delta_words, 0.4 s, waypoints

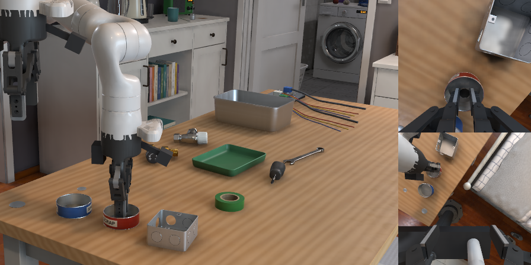R -262 231 891, 0 100 0, 7 0 -100, 85. L -132 460 1050, 0 100 0, -3 0 -100, 18. Camera 501, 1 29 96, 100 -4 0

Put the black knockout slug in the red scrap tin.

R right 0 L right 1 down 13 away 1 tipaway 0 close 3
